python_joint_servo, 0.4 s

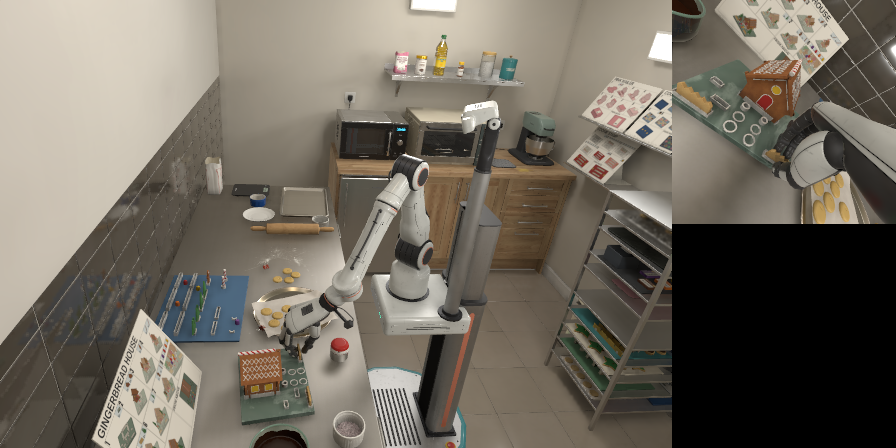R joints -42 12 131 -86 31 95, 492 272 45, 5 -11 -99, 99 12 4, 14, tips 21 49 177, 34 84 178, 9 84 178, -14 60 84, -31 58 75. Torso joints 581. Base. Camera 558 1387 1100, -12 -88 -46, -99 11 6
arm.servo_j([-0.740, 0.217, 2.285, -1.508, 0.547, 1.660])
arm.gripper.move(0.014)
arm.move_thumb(0.021, 0.049, 0.177)
arm.move_index(0.034, 0.084, 0.178)
arm.move_middle(0.009, 0.084, 0.178)
arm.move_ring(-0.014, 0.060, 0.084)
arm.move_little(-0.031, 0.058, 0.075)
torso.move(0.581)
base.move(0.000, 0.000, 0.000)

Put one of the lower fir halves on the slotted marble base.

arm.servo_j([-0.739, 0.168, 2.280, -1.413, 0.562, 1.545])
arm.move_thumb(0.021, 0.048, 0.177)
arm.move_ring(-0.014, 0.057, 0.092)
arm.move_little(-0.030, 0.056, 0.084)
